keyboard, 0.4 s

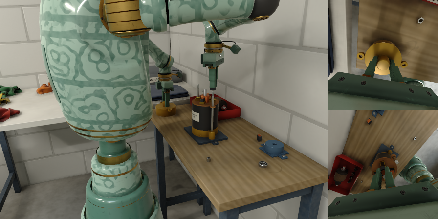R 175 247 937, 0 100 -2, -46 -1 -89, 11. L -10 409 1218, -1 100 -1, 30 0 -95, 34. Base. Camera 1243, -2 34 94, 100 4 0

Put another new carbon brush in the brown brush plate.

R> f26 w3 x11 L> x10
